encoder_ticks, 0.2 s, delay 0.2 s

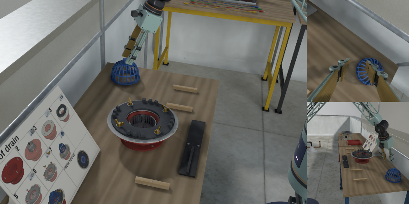R joints 18 42 93 33 31 104, 944 -201 171, 38 17 -91, 51 -86 5, 58. Torso joints 146. Base. Camera 517 1266 931, 16 -82 -55, -97 -23 5
2255,2521,3111,2425,2398,3232,58,146,0,0,2048

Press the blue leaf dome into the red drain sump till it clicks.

2291,2534,3111,2507,2315,3362,58,146,0,0,2048
